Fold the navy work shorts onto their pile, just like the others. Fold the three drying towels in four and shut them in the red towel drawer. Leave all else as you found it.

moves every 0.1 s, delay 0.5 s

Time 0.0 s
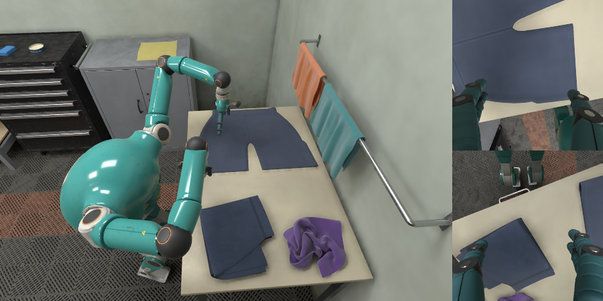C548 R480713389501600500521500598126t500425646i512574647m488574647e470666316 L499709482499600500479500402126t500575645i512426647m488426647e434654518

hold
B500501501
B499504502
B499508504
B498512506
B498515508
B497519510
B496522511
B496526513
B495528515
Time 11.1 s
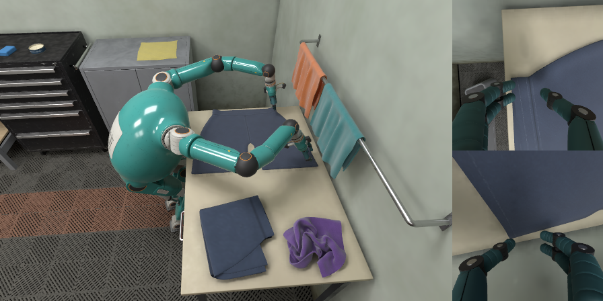C548 R607739456557582505507490599040t500471645i512528646m488528646e522690399 L574739555526597502498503400039t500529646i512472647m488472647e490687583

R508501500 L504502500
R511503499e504498507 L506504500500501500500
R513506498e504499507 L507506500
R512507499e505503507 L506508500501501500500
R510508500 L505509499501502500500
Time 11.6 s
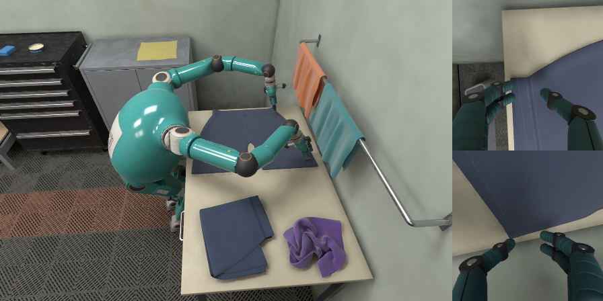C548 R607739456557582505507490599040t500471645i512528646m488528646e523690400 L574739555526597502498503400039t500529646i512472647m488472647e490687583

R507509499 L504509500
R503510499 L503510501
R501508500 L501509500
R500506500 L500507500
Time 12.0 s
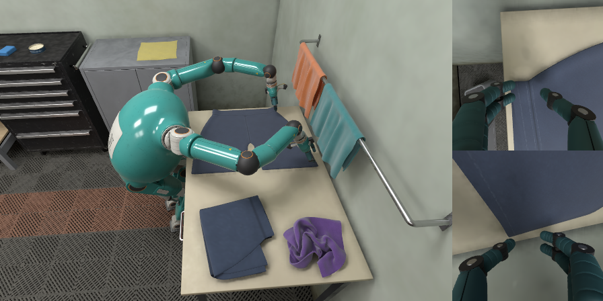C548 R612741456557582505507490599040t500471645i512528646m488528646e524691403 L577741555526597502497503400039t500529646i512472647m488472647e492689580

R500504500
L501501500
hold
hold
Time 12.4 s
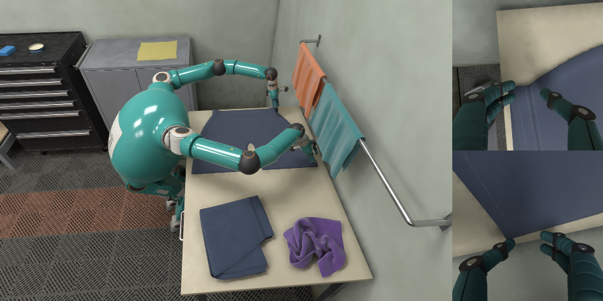C548 R615745456557582505507490599040t500471645i512528646m488528646e525692404 L578745555526597502496503400039t500529646i512472647m488472647e492691578

R500502500 L500501501
R500503500 L500503501
R500504500 L500504500
R500503500 L500503500
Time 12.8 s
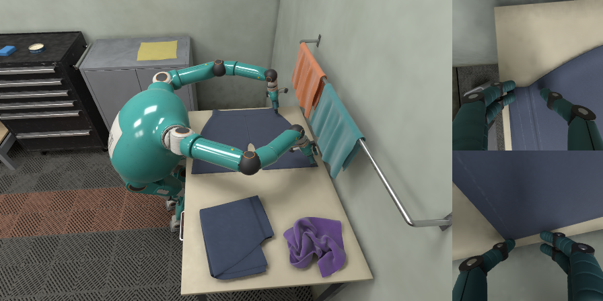C548 R615746456557582505507490599040t500471645i512528646m488528646e525693404 L578747555526597502496503400039t500529646i512472647m488472647e492692578

L500502500
hold
hold
Rt500499501i500500501
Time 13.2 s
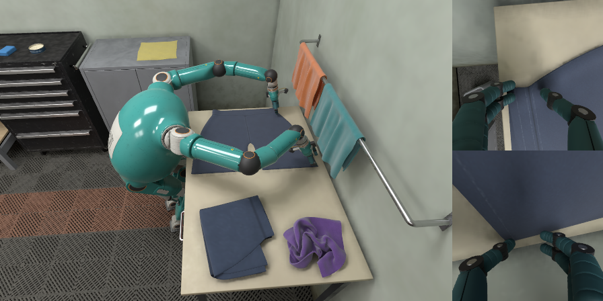C548 R615747456557582505507490599040t500471645i512528646m488528646e525693404 L578747555526597502496503400039t500529646i512472647m488472647e492692578

hold
R500503500 L499502499
L499504499
L499505500
